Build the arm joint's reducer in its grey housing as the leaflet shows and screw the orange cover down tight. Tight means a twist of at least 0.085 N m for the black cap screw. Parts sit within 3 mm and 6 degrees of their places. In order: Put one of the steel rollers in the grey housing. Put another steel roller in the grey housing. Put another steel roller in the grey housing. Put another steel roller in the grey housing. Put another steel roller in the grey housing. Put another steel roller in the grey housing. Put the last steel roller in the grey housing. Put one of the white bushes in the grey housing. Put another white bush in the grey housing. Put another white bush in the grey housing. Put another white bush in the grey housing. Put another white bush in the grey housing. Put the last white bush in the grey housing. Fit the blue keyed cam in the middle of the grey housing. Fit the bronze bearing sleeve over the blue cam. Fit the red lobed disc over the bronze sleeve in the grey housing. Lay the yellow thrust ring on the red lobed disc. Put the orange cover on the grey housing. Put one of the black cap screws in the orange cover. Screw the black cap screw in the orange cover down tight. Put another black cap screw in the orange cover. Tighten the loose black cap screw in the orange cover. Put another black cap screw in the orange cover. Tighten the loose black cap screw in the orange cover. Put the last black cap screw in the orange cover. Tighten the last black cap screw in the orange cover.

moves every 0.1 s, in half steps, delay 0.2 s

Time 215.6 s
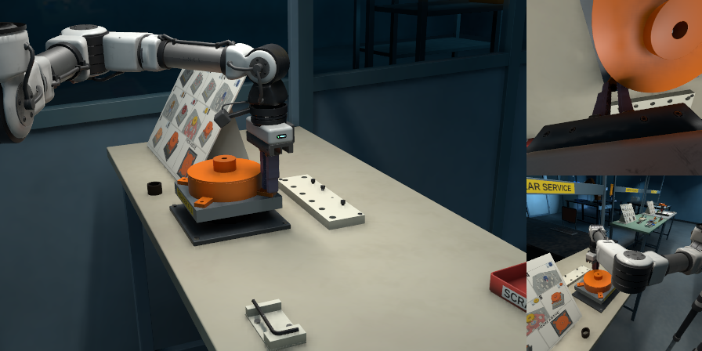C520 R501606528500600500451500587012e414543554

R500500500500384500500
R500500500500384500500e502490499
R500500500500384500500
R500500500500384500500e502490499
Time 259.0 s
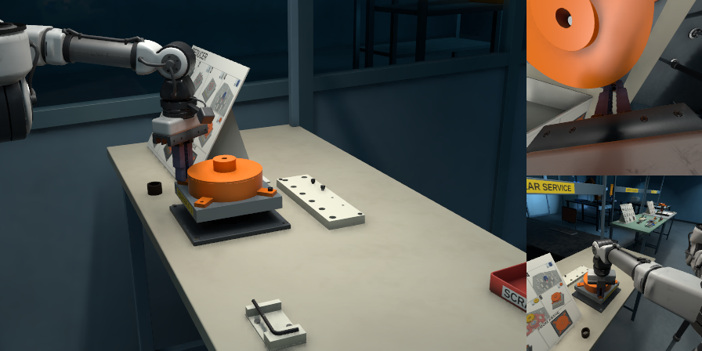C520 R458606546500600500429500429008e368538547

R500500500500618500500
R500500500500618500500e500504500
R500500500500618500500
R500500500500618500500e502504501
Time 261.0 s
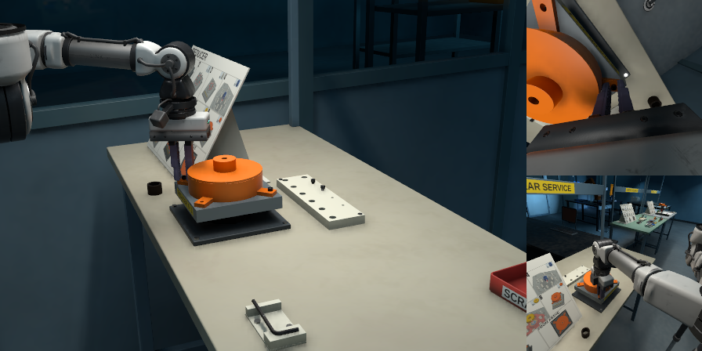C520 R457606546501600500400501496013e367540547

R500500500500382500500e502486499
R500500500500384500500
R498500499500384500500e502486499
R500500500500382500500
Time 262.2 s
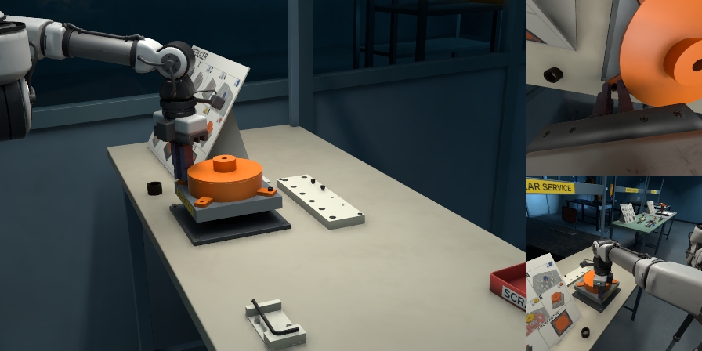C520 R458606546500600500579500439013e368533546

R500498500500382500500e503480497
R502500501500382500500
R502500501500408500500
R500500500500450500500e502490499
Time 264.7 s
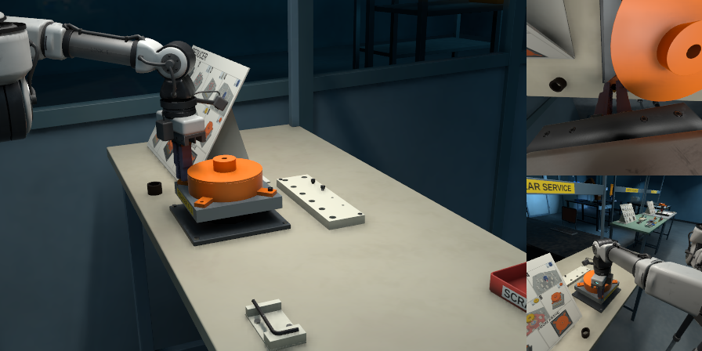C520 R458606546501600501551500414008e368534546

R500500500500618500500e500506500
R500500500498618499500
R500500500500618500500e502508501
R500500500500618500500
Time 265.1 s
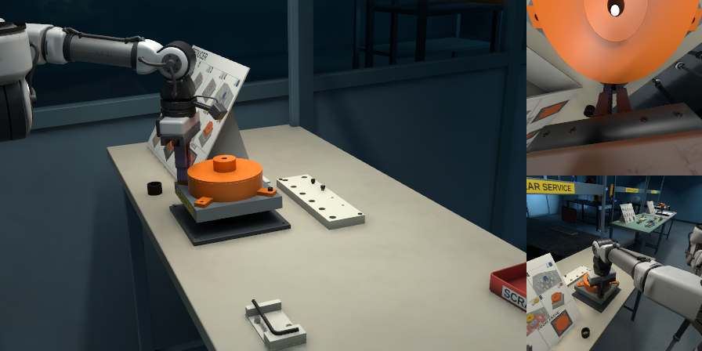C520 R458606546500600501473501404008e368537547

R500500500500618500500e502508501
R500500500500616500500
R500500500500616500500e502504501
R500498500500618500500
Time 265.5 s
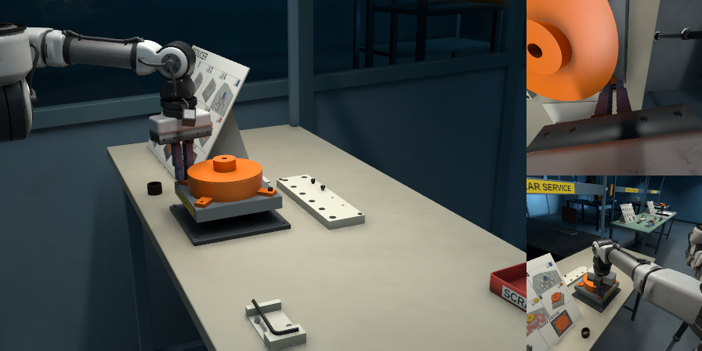C520 R458606546500600500411500454008e368539547

R500498500500618500500
R500498500500618500500e502508501
R500498500500616500500
R500498500500616500500e502506501
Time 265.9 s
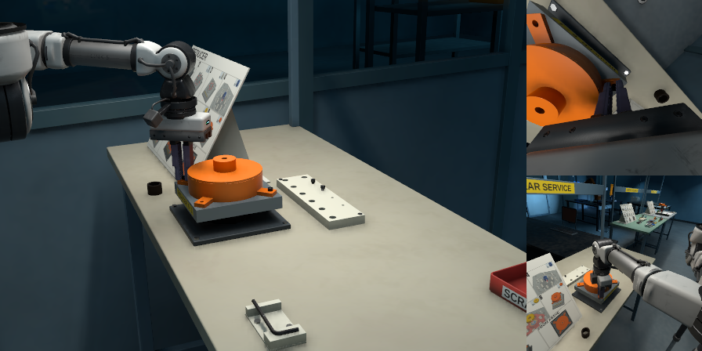C520 R458606546500600500406500533008e367541547

R500498500500592500510
R500498500500550500504
R500498500500516500500
hold
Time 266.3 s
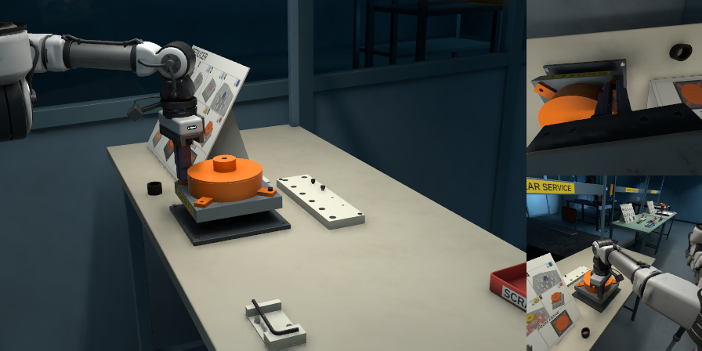C520 R458606546501600500454500589008e367542547

R503500497500476500500
R503500497500432500500e502490501
R500500500500396500500
R502500501500382500500e500490500
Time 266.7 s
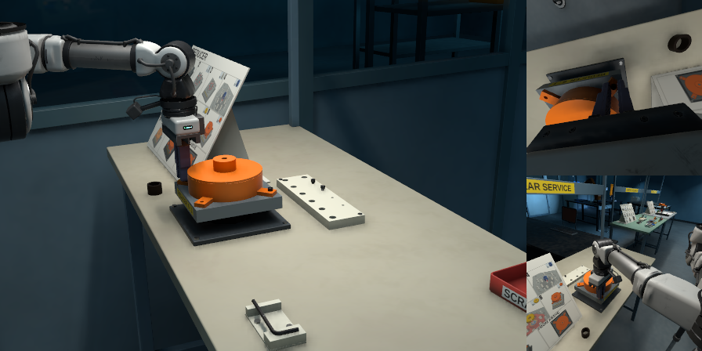C520 R458606546500600500452500587012e367542547

R502502501500380500500
R500500500500382500500e504488499
R500500500500382500500
R500500500500382500500e502484499
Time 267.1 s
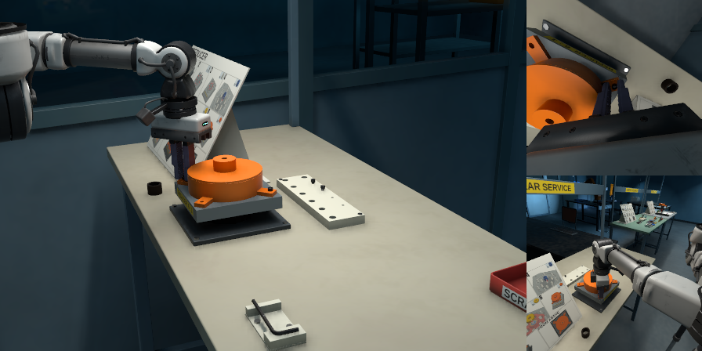C520 R458606546500600500407500536012e368541547

R502500501500382500500
R500500500500384500500
R500500500500384500500e498492499
R500500500500382500500
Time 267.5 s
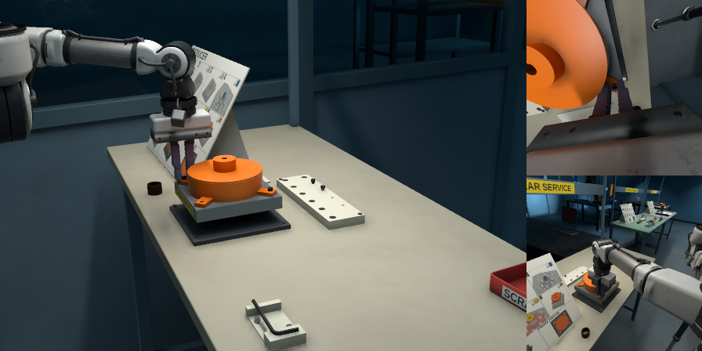C520 R458606546500600500410500456012e368538547

R500500500500382500500e502484499
R500500500500382500500
R500500500500382500500e502484499
R500500500500382500500
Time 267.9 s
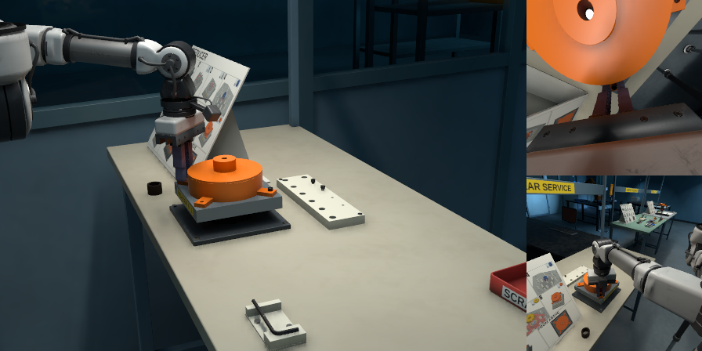C520 R458606546501600500470500405012e368537547

R500500500500384500500
R500500500500384500500e501488498
R500500500500382500500
R502500501500382500500e507478498
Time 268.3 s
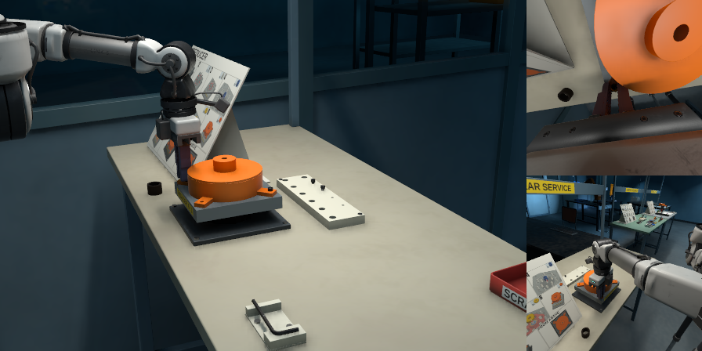C520 R458606546500600500549500413012e368535547

R500500500500382500500
R500500500500384500500
R500500500500382500500e505482497
R502500501500382500500
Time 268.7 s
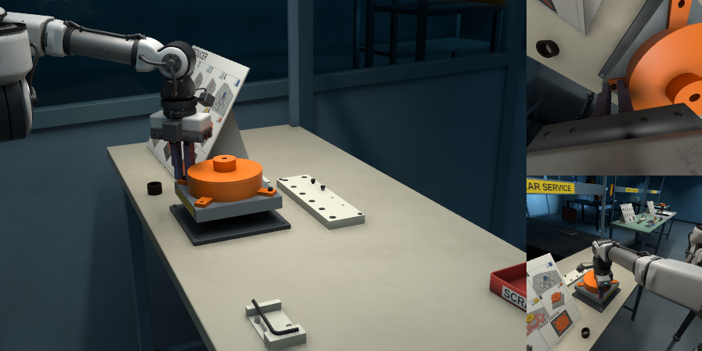C520 R458606546500600500597500476012e369531546

R502500501500406500500
R500500500500450500500
hold
hold
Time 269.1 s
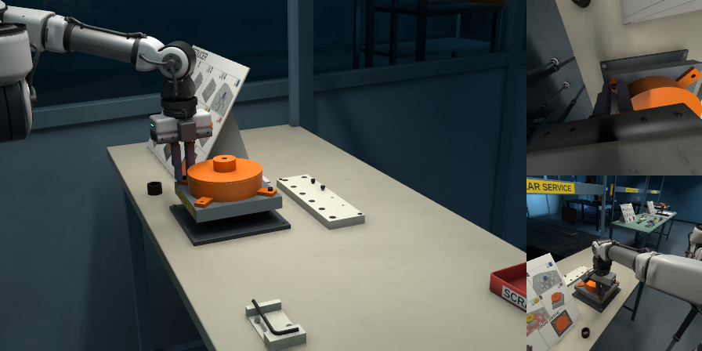C520 R458606546500600500586500550012e370528546

hold
R500500500500502500487
hold
R500500500500500500500
hold
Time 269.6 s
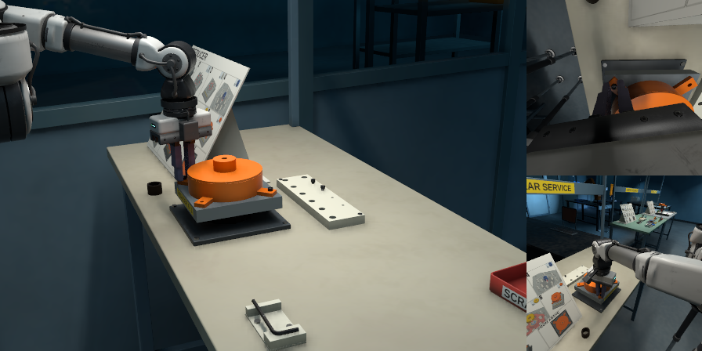C520 R458606546500600500583500556012e370528546

hold
R500500500
R500500500500522500500
R500500500500562500500e498506501
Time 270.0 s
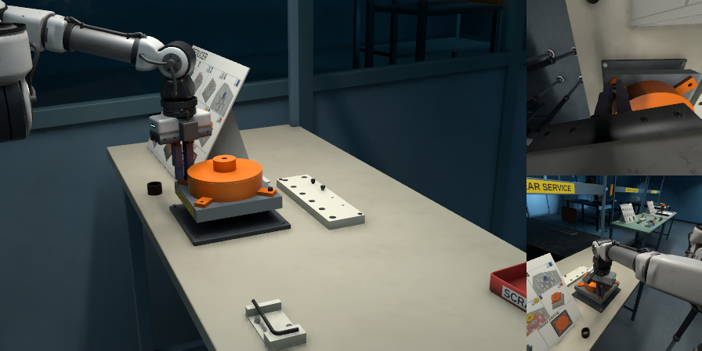C520 R458606546500600500583500556009e370528546

R500500500500596500500
R500500500500608500500e498512501
R500500500500608500500
R500500500500608500500e498512501
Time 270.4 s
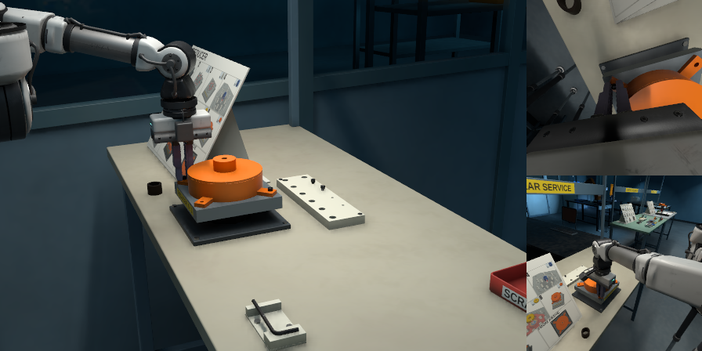C520 R458606546500600500597500522008e369530546

R500500500500608500500
R500500500500608500500e498510501
R500500500500608500500
R500500500500608500500
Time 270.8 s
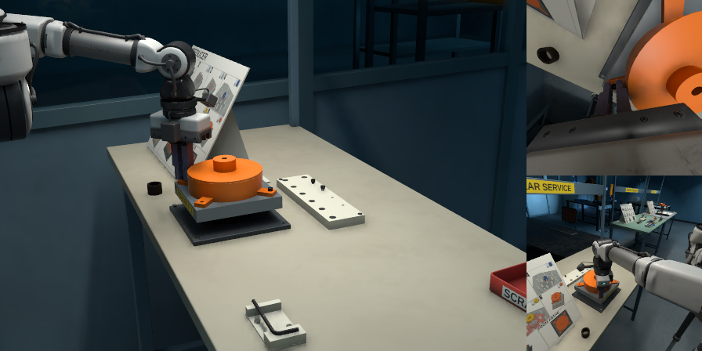C520 R458606546501600500586500450008e368532546

R500500500499608502500e501510502
R500500500499610502500
R500500500500610500500e502504501
R500500500500608500500
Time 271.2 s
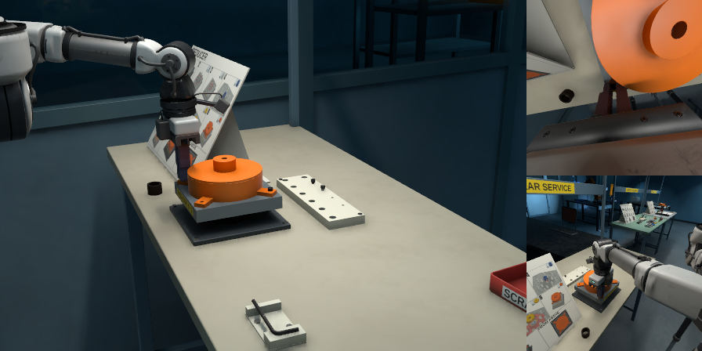C520 R458606546500600500519500402008e368536547

R500498500500608500500
R500498500500608500500e496514501
R500498500500608500500
R500498500500608500500e500504500
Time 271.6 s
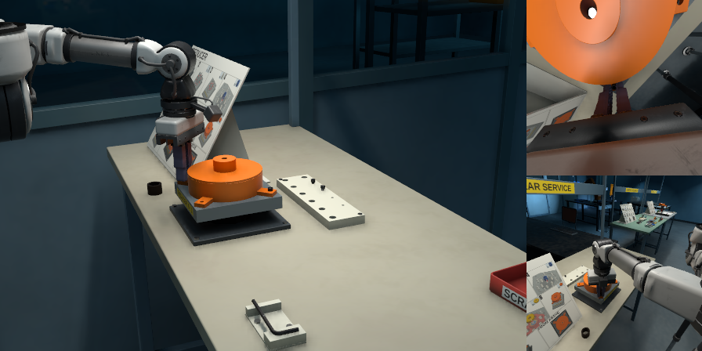C520 R458606546500600500455500411008e368537547

R500498500500598500500
R500498500500578500500
R500498500500560500500
R500498500500554500500e500500500
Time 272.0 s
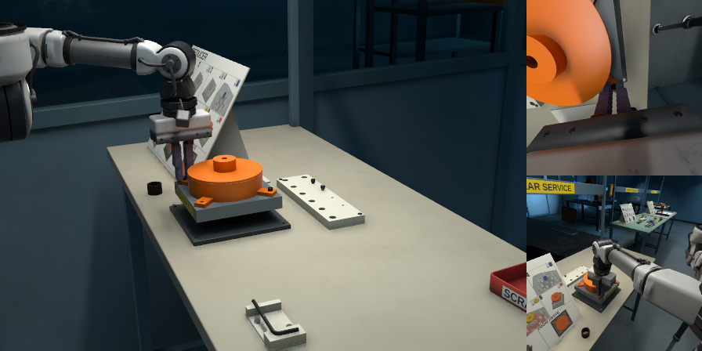C520 R458606546500600500407500464008e368539547

R500498500500554500500
R500498500500554500500
R500498500500552500500
R500498500500552500500e500500500
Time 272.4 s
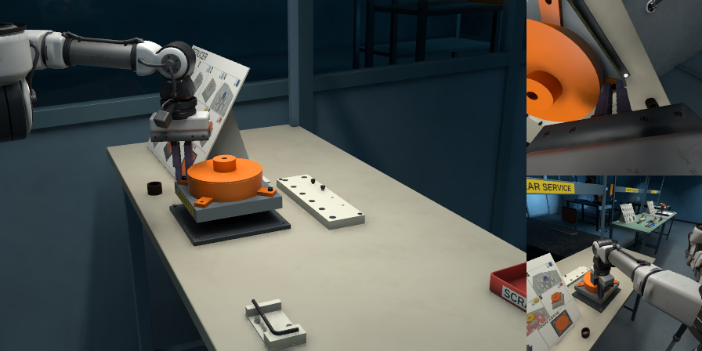C520 R458606546500600501400500509008e367540547

R500498500500546500500
R501498498500534500500
R501498498500524500500
R500498500500518500500
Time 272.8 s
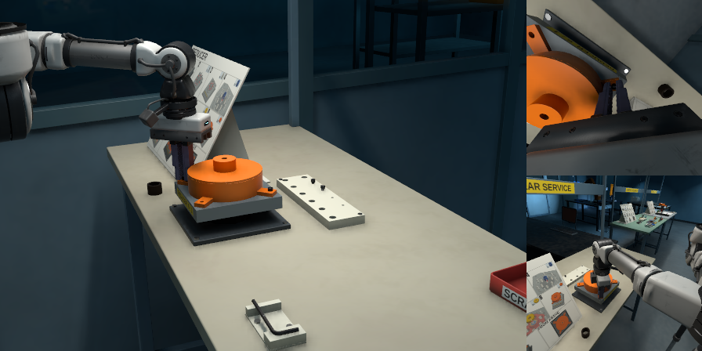C520 R458606546501600501408500538008e367541547

R500498500500518500500
R500500500500498500500
hold
hold
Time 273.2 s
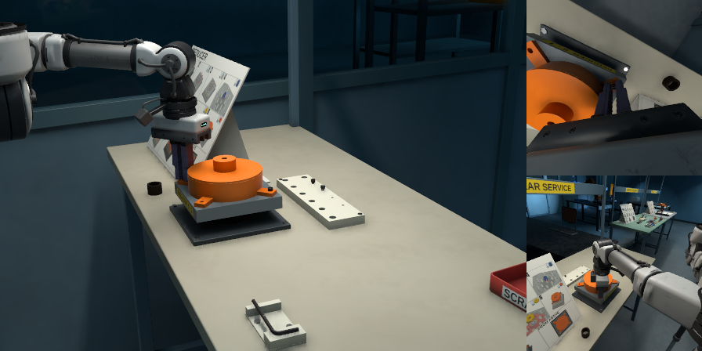C520 R458606546501600501414500551008e367541547

hold
hold
R500500500500500500510
R500500500500500500505
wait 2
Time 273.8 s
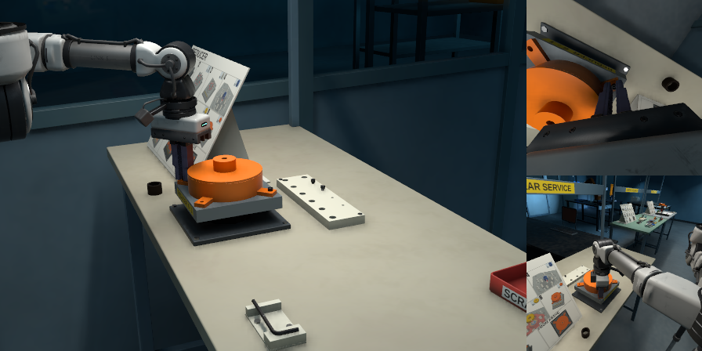C520 R458606546501600501412500548008e367541547

hold
hold
R500500500500492500500
R500500500500456500500
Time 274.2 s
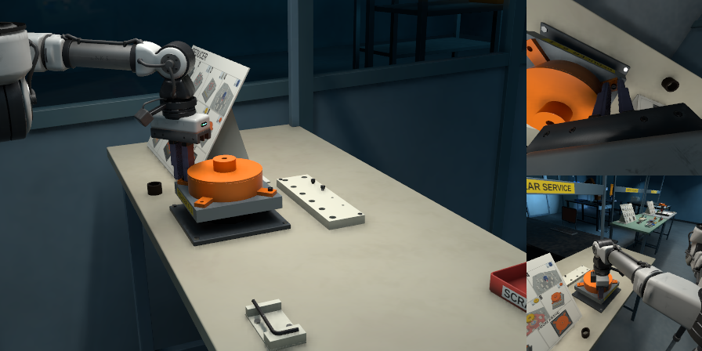C520 R458606546501600501412500548013e367541547

R500500500500418500500e500492500
R500500500500396500500
R500500500501390498500e502490499
R502500499501390498500
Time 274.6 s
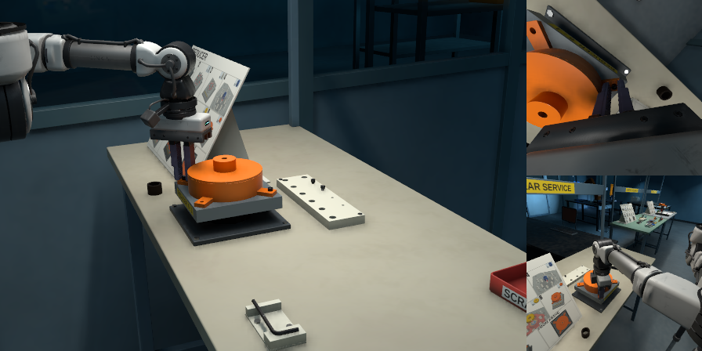C520 R458606546500600501402500522013e367541547

R502500501500396500500e500490500
R500500500500432500500
R500500500500472500500
hold
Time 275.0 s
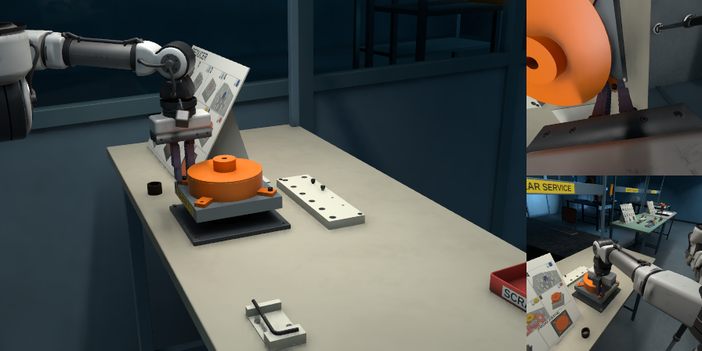C520 R458606546501600501414501450013e368540547

R500500500
hold
R498500499500500500487
hold
R500500500
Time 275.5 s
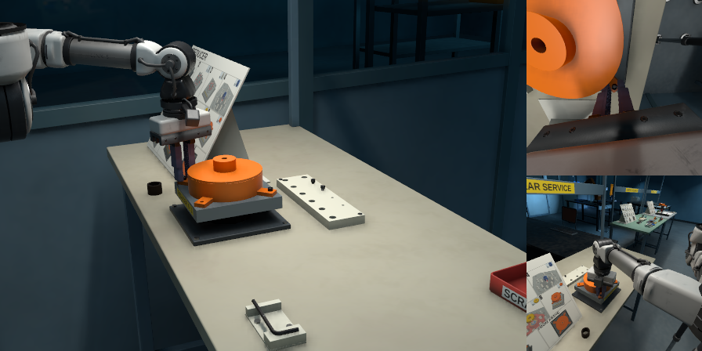C520 R458606546501600501420501439013e368539547

hold
hold
hold
R500500500500512500500
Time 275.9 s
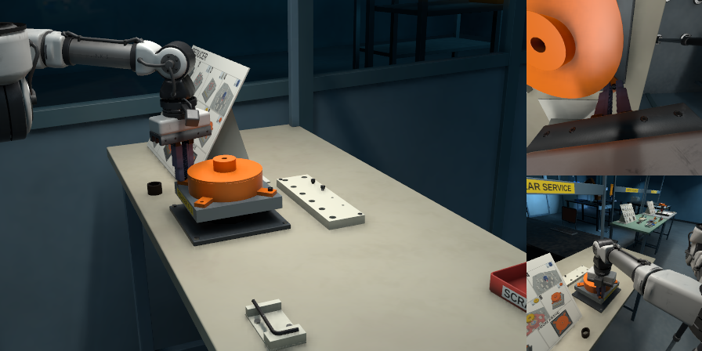C520 R458606546501600501421501439008e367539547

R500500500500532500500
R500500500500548500500
R500500500500554500500e498498499
R500500500500556500500
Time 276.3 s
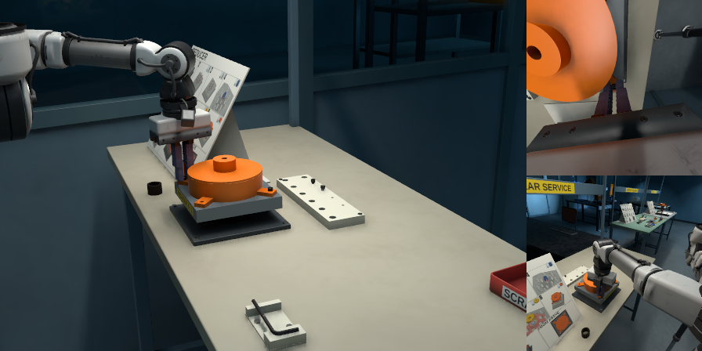C520 R458606546501600501413501451008e367540547

R500500500499556502500
R500500500499556502500
R500500500500556500500
R500500500500556500500e500502500
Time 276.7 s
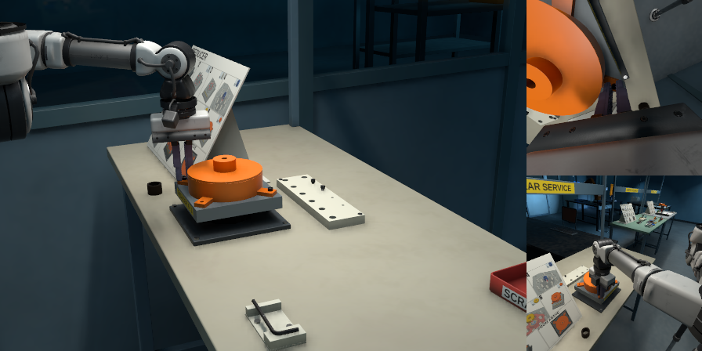C520 R458606546500600501401500487008e367540547

R500500500500556500500
R500500500500556500500
R500500500500554500500
R500500500500544500500e498498499
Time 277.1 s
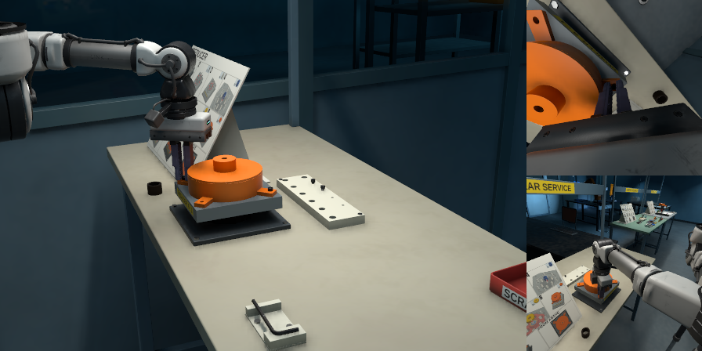C520 R458606546500600501403500525009e368541547

hold
hold
hold
R500500500500500500510
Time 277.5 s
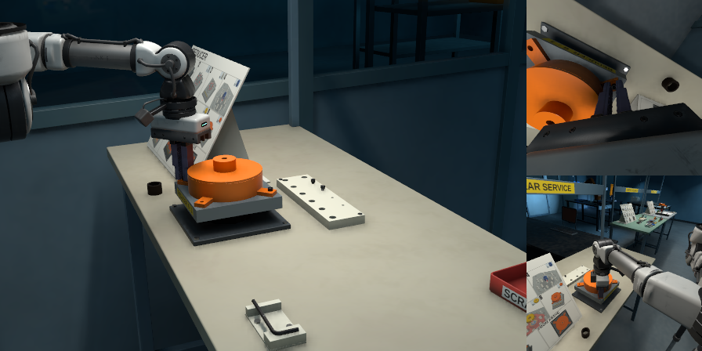C520 R458606546501600501412500548008e367541547

R500500500500500500504
hold
hold
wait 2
R502490501
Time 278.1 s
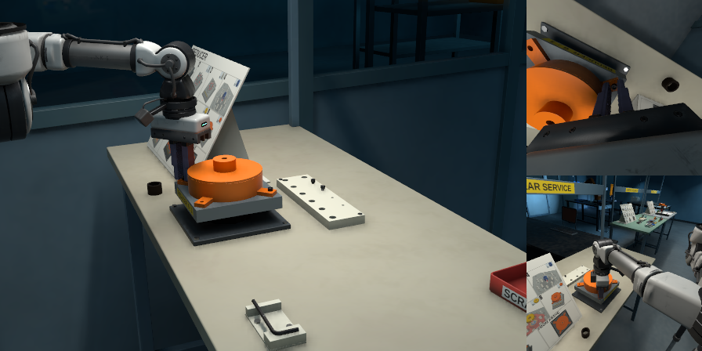C520 R458606546501600501412500548012e367541547

R502470501
R513452506500500500511
R530444512
R552454521e552474516
R573470528e571484522
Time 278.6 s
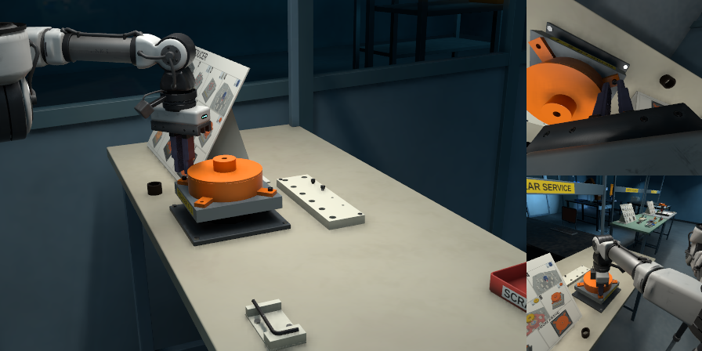C520 R458601547501600501412500548012e368539547

R586488534500498500500e587492524
R598498537500492500500e597500523
R603502541500484500500e603500518
R603506541502476501500e605504512
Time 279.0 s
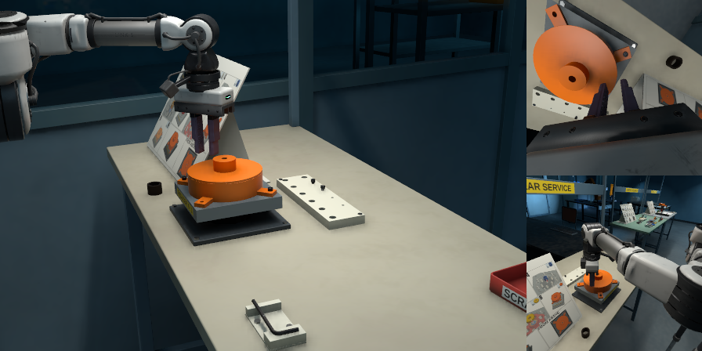C520 R472594552501600500412500547023e381536551

R601516540502472501500e602512507
R599528540500470500500e603516502
R597540539500470500500e599522496
R595548539502470501500e600528490
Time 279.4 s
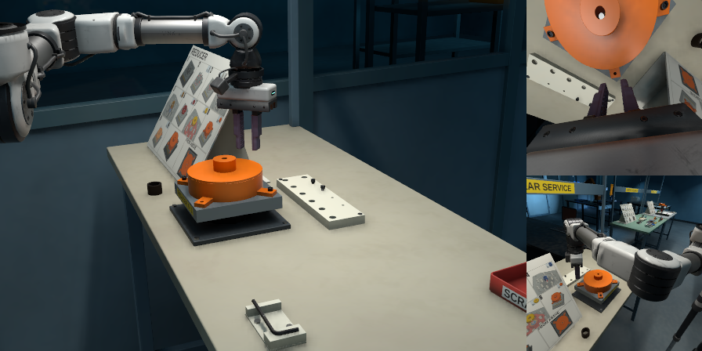C520 R492595560500600500406500534023e402537554

R591552538502472499500e599530486
R585550536502474499500
R573546530502482499500
R554538521
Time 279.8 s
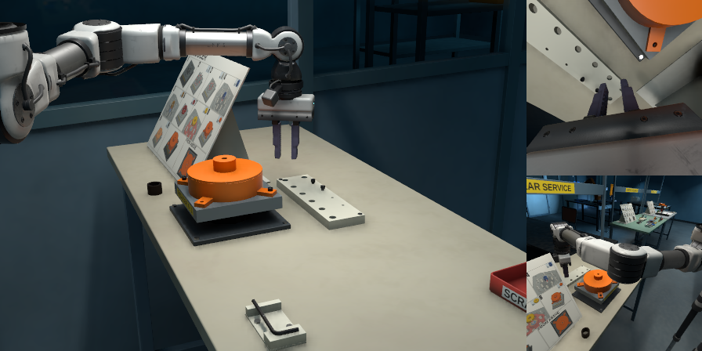C520 R511604567499600499401499515023e423542552

R534528513
R514512508501498498500
hold
hold
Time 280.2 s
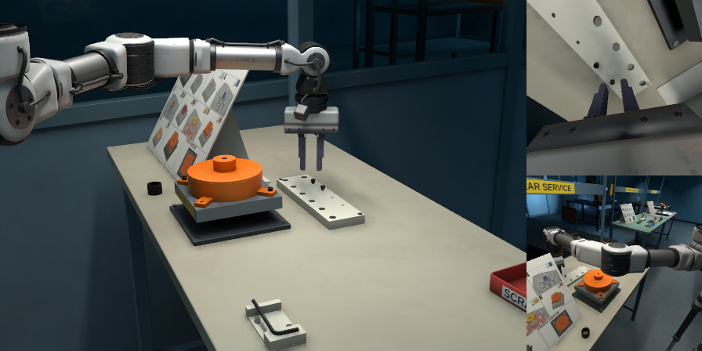C520 R523612572499600500400499507023e436547548

hold
R501516502
R501530502
R502536501
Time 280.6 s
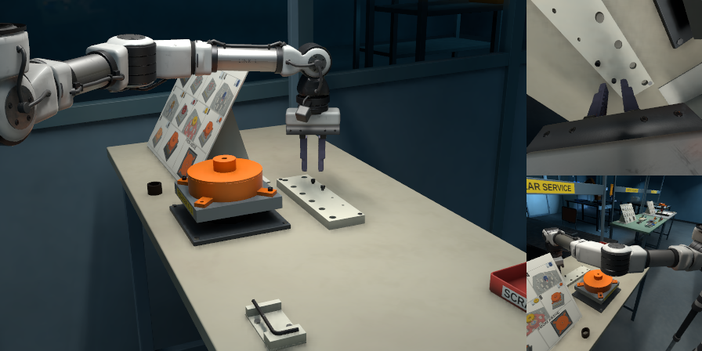C520 R523612572500600500400500506023e436548548

R500528500
R500518500
hold
hold
